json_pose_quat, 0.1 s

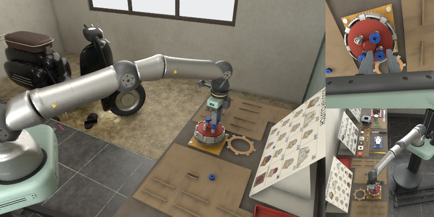R 774 13 885, 0 0 -100, 85 52 0, 28. Base. Camera 289 -692 1506, 28 78 -56, 94 -35 -3
{"arm": {"position": [0.774, 0.013, 0.885], "rotation": [0.000, 0.491, 0.871, -0.002], "gripper": 0.028}, "base": [0.000, 0.000, 0.000]}

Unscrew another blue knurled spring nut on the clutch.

{"arm": {"position": [0.774, 0.013, 0.884], "rotation": [0.001, 0.693, 0.721, 0.000]}}
